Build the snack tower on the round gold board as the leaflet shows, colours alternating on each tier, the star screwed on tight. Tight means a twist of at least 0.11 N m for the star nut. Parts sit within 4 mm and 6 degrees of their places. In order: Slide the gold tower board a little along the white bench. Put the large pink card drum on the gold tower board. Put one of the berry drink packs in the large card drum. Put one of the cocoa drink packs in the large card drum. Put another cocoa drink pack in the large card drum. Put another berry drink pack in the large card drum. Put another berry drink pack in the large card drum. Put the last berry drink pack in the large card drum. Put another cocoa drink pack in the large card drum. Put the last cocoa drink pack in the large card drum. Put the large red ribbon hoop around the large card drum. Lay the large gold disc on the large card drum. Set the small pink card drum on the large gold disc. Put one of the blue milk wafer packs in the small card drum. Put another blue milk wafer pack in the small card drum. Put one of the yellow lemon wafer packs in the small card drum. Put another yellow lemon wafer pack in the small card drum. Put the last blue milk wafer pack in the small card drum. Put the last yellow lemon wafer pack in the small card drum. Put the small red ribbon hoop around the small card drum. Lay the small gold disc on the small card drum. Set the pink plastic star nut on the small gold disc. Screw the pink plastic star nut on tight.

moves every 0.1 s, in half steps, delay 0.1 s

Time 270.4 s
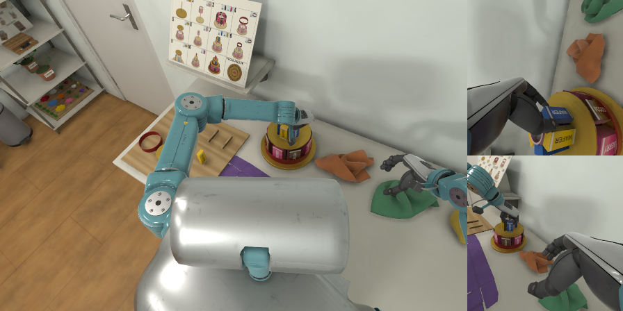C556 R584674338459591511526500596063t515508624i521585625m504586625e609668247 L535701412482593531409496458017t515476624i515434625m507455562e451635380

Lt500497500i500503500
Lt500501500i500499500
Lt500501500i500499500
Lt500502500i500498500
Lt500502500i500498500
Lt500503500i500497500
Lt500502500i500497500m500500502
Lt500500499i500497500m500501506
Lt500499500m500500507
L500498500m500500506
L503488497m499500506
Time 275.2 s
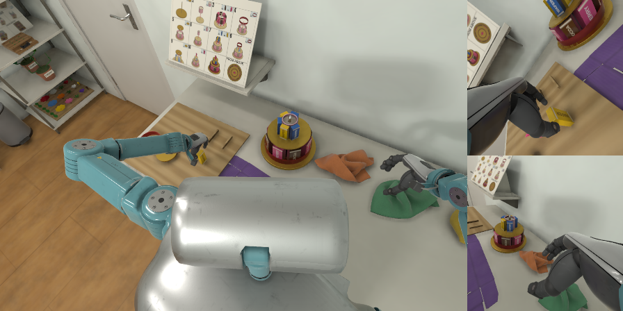C556 R584674338459591511526500596063t515508624i521585625m504586625e609668247 L437724409486599510443500418029t515483624i515423626m506457574e382635348

L500512500
hold
hold
hold
Lt500494500i500506500
hold
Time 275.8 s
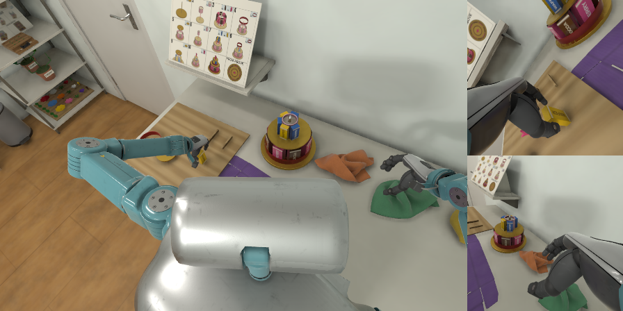C556 R584674338459591511526500596063t515508624i521585625m504586625e609668247 L437727409486599510443500418029t515483624i515423626m506457574e383636349

Lt500494500i500506500
Lt500495500i500506500
Lt500496500i500506500
Lt500496500i500506500
Lt500498499i500504499
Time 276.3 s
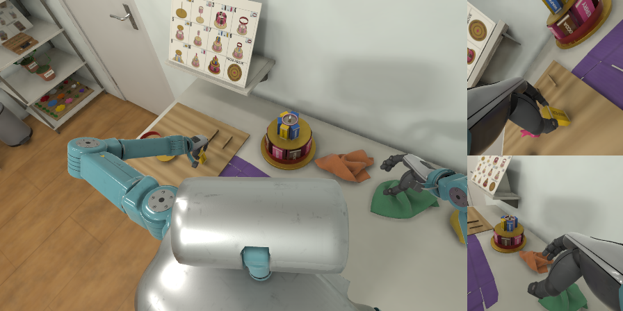C556 R584674338459591511526500596063t515508624i521585625m504586625e609668247 L437726409486599510443500418017t515476625i515431626m506457574e383636349

Lt500494498i501507498m500500499
Lt501490498i502510497m500500497
Lt501489498
L502486501t501489498i501510498m500500497
L503460500500498500500m500500497
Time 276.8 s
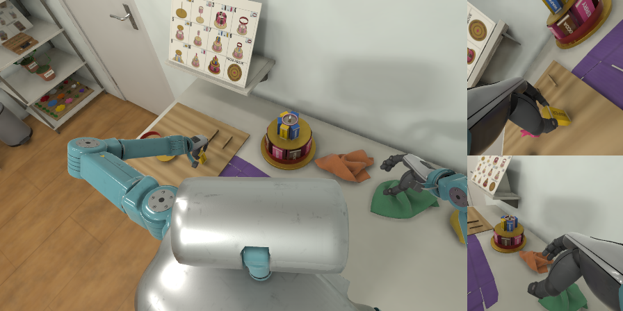C556 R584674338459591511526500596063t515508624i521585625m504586625e609668247 L437726409486599510443500418016t515475624i516433625m506457571e383636349

L516438500500496500500m500500497
L538426498500496500500m500500497
L565430497500492500500
L586444496499486502500m500500497
L599454496499484502500
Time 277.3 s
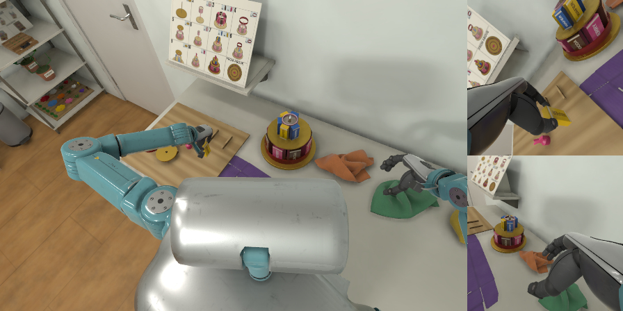C556 R584674338459591511526500596063t515508624i521585625m504586625e609668247 L447710409486599509448500415016t515475624i515433626m506457567e382634348

L601456498500486500500m500500497
L599456496500488500500e570492569
L600458495500488500500e579486568
L599458496502488501500m500499499e587482564
L599458496502488501500e591488557
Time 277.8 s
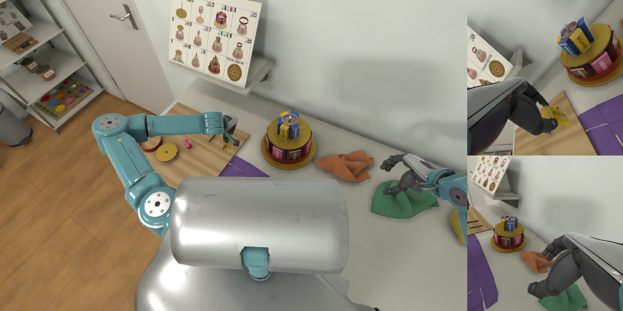C556 R584674338459591511526500596063t515508624i521585625m504586625e609668247 L473698408484599507459500409016t515475624i515433626m506457564e398633365

L599456496500486500500e598486550
L600458495500486500500e599482543
L601458498500486500500e608480535
L600458502500484500500e610480527
L599458509500484500500
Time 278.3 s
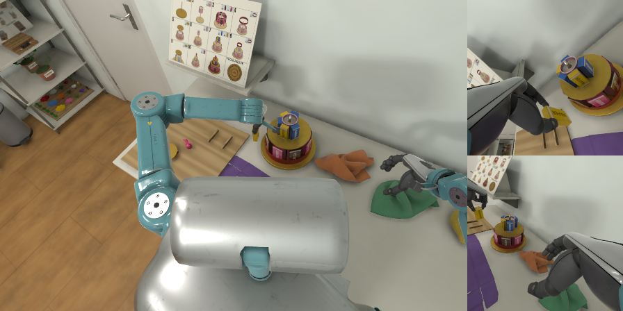C556 R584674338459591511526500596063t515508624i521585625m504586625e609668247 L500687407483598505471499404016t515475624i515433626m506456563e425629378

L598458514500488500500
L596456522501490498500
L594458531501490498500
L593460535502490501500
L592460540502488501500e614482472
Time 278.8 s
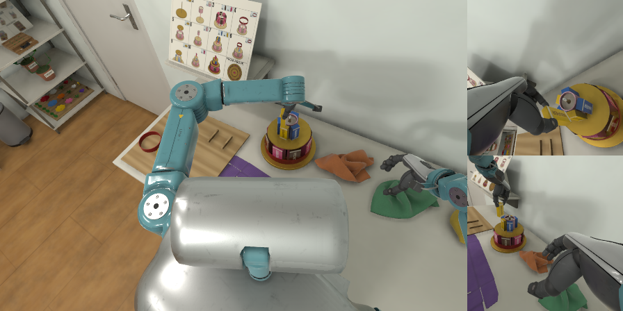C556 R584674338459591511526500596063t515508624i521585625m504586625e609668247 L526676413483598502483499402016t515475624i515433626m506456563e453625380

L582478539501490498500e602490468
L566512534501492498500
L543536523
L518542512503498500500
L503532505
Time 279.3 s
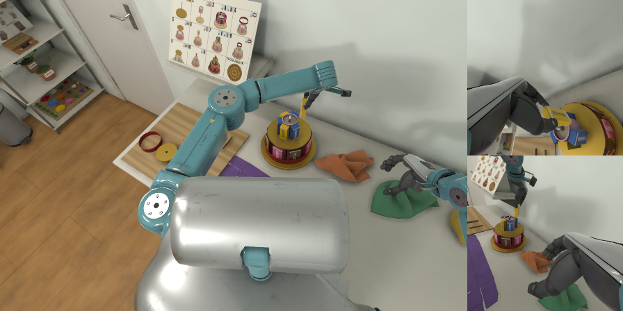C556 R584674338459591511526500596063t515508624i521585625m504586625e609668247 L542675420482598500490498401016t515475624i515433626m506456563e478625372

hold
hold
hold
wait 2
L499524502502502504500
L499548502502504507500
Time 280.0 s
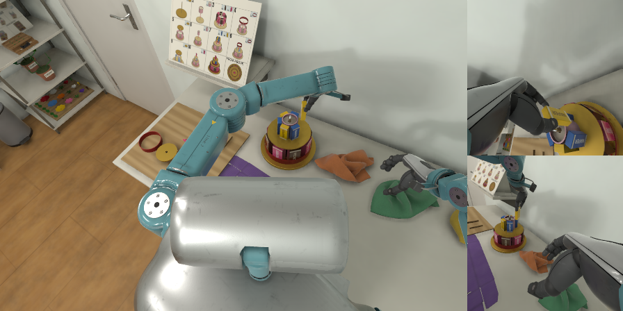C556 R584674338459591511526500596063t515508624i521585625m504586625e609668247 L543679421482598502490500400016t515475624i515433626m506456563e479627372

L499566502
L499570502502502501500
L497568500
L497558500
L494538501
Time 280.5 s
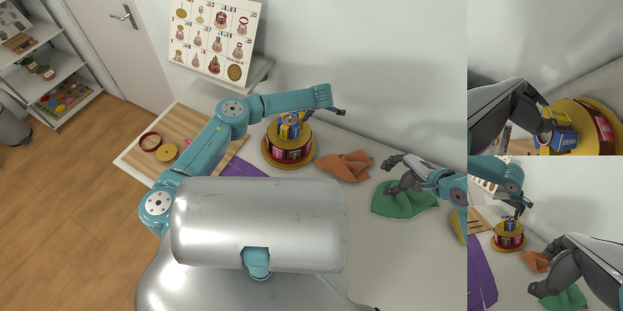C556 R584674338459591511526500596063t515508624i521585625m504586625e609668247 L542695422479598503488501401016t515475624i515433626m506456563e480636371

L492520501
L492508501
L494504501500500497500e491494505
L497502500
hold
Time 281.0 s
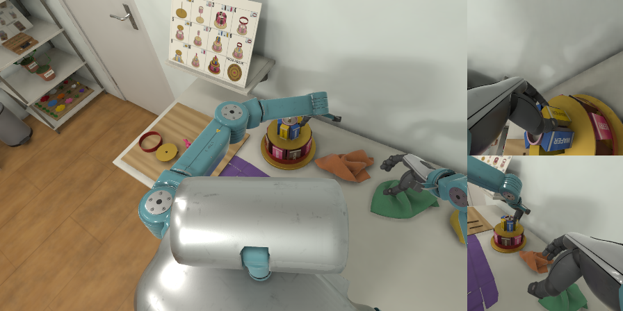C556 R584673338459591512526500596063t515508624i521585625m504586625e609668247 L541701422480598503488501401016t515475624i515433626m506456563e479639372

hold
Rt500504500i500496500m500497500 Lt500492498i501508498m500499500
Rt500506500m500499500 Lt500497499i500503499m500499500
Rt501516499i499490500m500495499 Lt500501500i500499500m500501500
Rt500502500i500499500m500499500 Lt500501500i500499500m500501500
Rm500498500 Lt500502500i500498500
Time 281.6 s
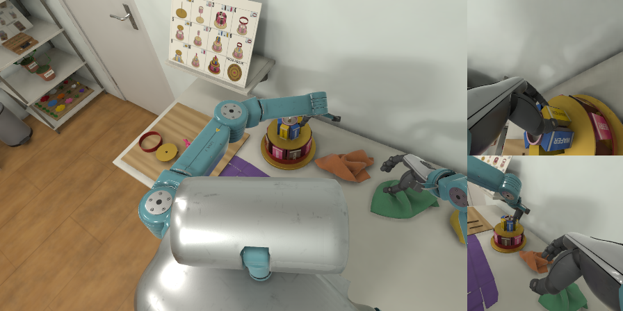C556 R584674338459591511526500596048t516518624i521578625m504582625e609668247 L541701422480598503488501401018t515476624i515432626m506456563e479638372

Lt500502500i500498500
Lt500504500i500496500
Lt500503500i500497500
Lt500501500i500497500m500500504
Lt500499500i500499500m500500506
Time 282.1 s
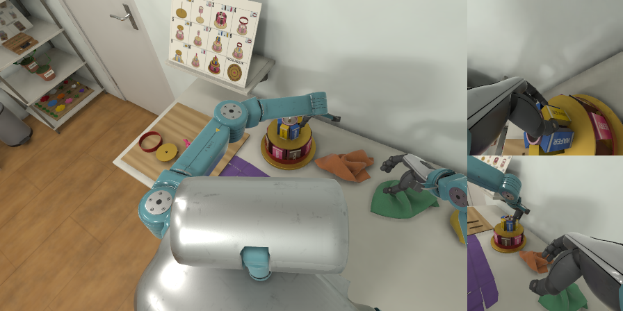C556 R584674338459591511526500596053t515513624i521581625m504582625e609668247 L540701422480598503488501401024t515480624i515428626m506456563e478638372

R496502502500502500500 L500498500m500501507
R480506509500510500500 L506488499m500500506
R460512517497522500500 L508476499m500500505
R440520526497534500500 L505466494500502497500m500500502
R426522532499540502500 L497464485498506493500m500500502
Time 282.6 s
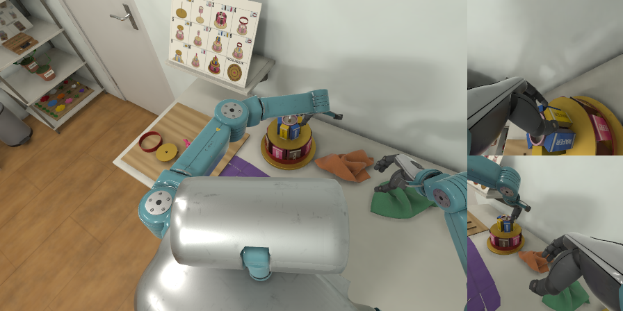C556 R578675340461591515537501593054t515513624i521581625m504582625e607670250 L542698421481598503488501401023t515479624i515427626m506457573e479637372

R424522533499540502500 L484470463494514485500i500501500
R428520531500538500500 L473478439492522475500
R433518528500536500500 L466480422488528467500e377488536
R437518526499534502500 L460476410487534463500e370494525
R448516522497528500500 L458476403482536462500e368502512
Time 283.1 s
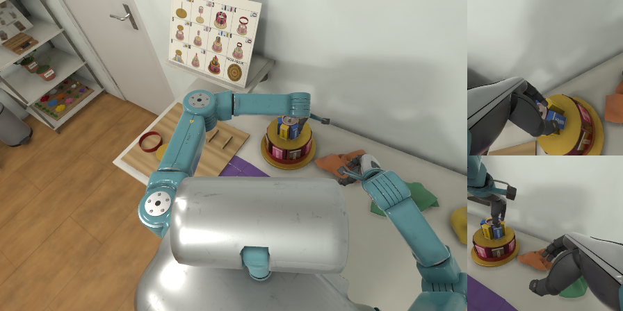C556 R560681349467590527567502574054t515513624i521581625m504582625e597677266 L537690407502600499470500405022t515479624i515427626m506457574e459633379

R463512516498520499500 L458476400477538462500
R480506509500512500500 L462478408476536467500
L467482421477532471500
R500502500 L474486437482524478500
L483490458487516484500
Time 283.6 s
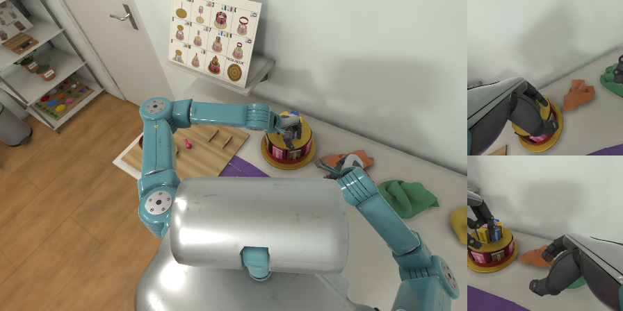C556 R553683352471590531576503565054t515513624i521581625m504582625e589679275 L528684383528593478442498419022t515479624i515427626m506457574e428635379

L492496478492510491500
L496500492
L500500497
hold
hold
Lt500502501i500497500m500500502
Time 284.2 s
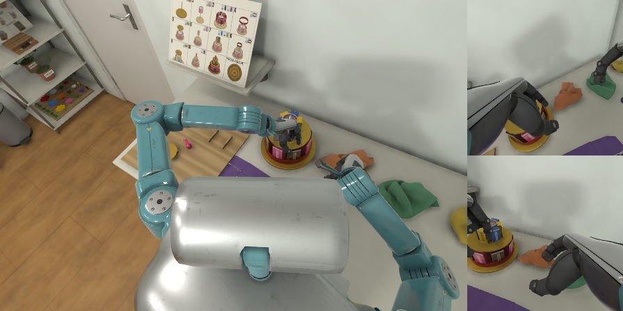C556 R553683352471590531576503565054t515513624i521581625m504582625e589679275 L527683378532591472437498422022t515479624i515427626m506457574e422636377

Lt500515502i500482499m499497511
Lt500535497i501466494m497473535
Lt500548487i502455486m496435538
Lt499541482i503464485m497421520
Li505477487m501443500
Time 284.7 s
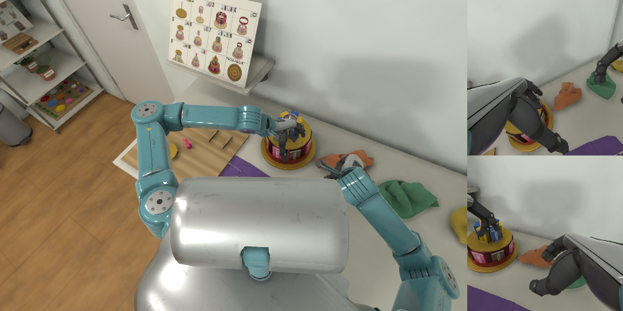C556 R553683352471591531576503565054t515513624i521581625m504582625e589679275 L527683378532591472437498422096t515520619i516387617m503414616e422636377

Lt500509492i505489493
Lt501503496m501490495
Lm500494497
B500501500
B499506501
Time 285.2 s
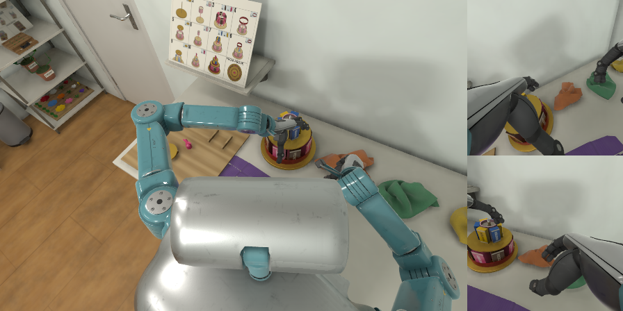C556 R553683352471591531576503565054t515513624i521581625m504582625e589679275 L527683378532591472437498422096t515536607i521370607m504370608e422636377

B497513502
B496520503
B496526504
B495532504
B493537505
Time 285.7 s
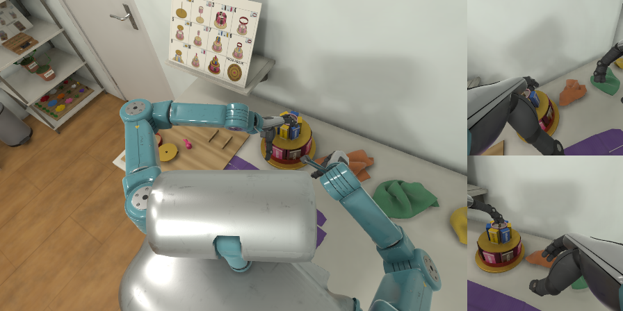C556 R543683357470590530575503566054t515513624i521581625m504582625e581679279 L516683383532591472438498422096t516536607i522370607m504370608e413636380

B492542506
B491548507
B490553508
B490556509
B489559509
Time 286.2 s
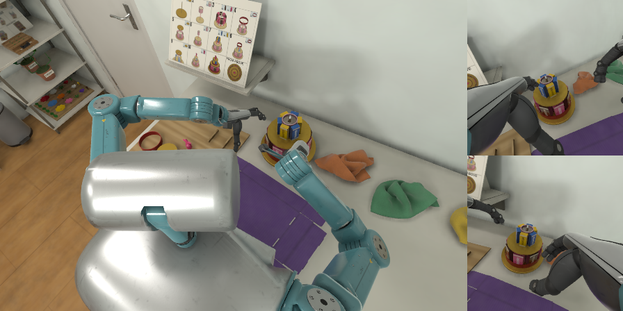C556 R519683368469590530574503567054t515513624i521581625m504582625e557679291 L492683393532591473440498420096t516536607i522370607m504370608e387636389

B488563509
B488566510
B488567510
B487568510
B487569510
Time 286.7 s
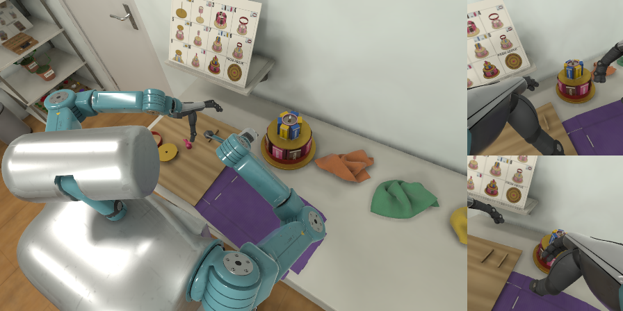C556 R477683385468591528571503570054t515513624i521581625m504582625e522679309 L449683409534591474443498418096t516536607i522370607m504370608e349636400

B487569511
B487568511
B488567510
B488565509
B488562509
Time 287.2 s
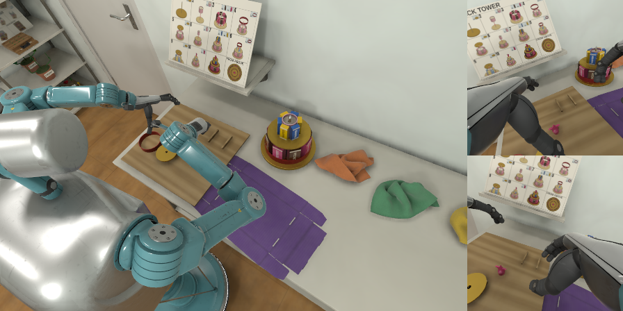C556 R436683400467591527568503573054t515513624i521581625m504582625e484679326 L407683423535591475446498416096t516536607i522370607m504370608e307636409

B489559509
B490556508
B491552508
B491547507
B492542506
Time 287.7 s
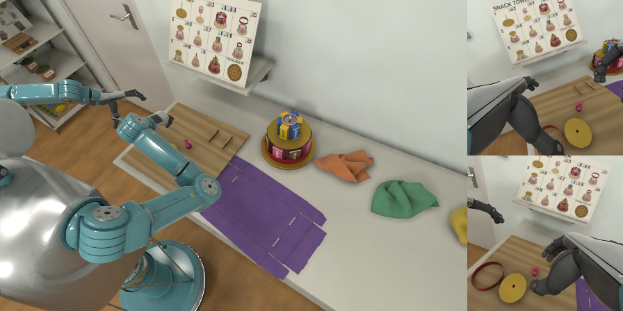C556 R402683411466591526566503575054t515513624i521581625m504582625e452679339 L372683433536590477449498414096t516536607i522370607m504370608e272636417

B493537505
B495531505
B496525504
B497518503
B497512502
